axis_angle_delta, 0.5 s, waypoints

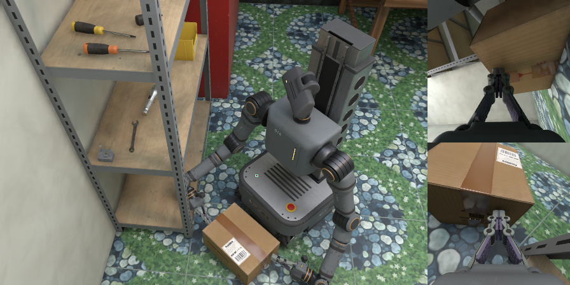R 447 -127 115, 3 89 -46, 97 9 22, 0. L 328 211 121, 40 -91 12, 34 3 -94, 0. Camera 940 591 1812, -38 -50 -78, -78 63 -2

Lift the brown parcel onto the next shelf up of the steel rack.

right position: -0.4 1.4 -0.2; rotation: 0.78 -0.11 -0.61 0.5; gripper: 0.1
left position: 0.6 -1.5 0.1
